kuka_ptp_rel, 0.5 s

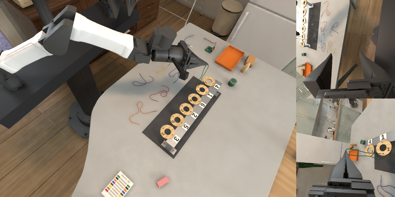R joints 38 63 54 -15 85 -102, 663 138 986, 72 67 -20, 0 -28 -96, 0. L joints 4 -53 146 56 72 104, 232 192 980, 46 -35 -82, -89 -17 -43, 75. Camera 702 -359 1439, -24 46 -85, 83 55 7

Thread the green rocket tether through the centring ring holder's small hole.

R: PTP_REL {A1 0.00, A2 0.14, A3 -0.23, A4 0.12, A5 0.49, A6 -0.12}
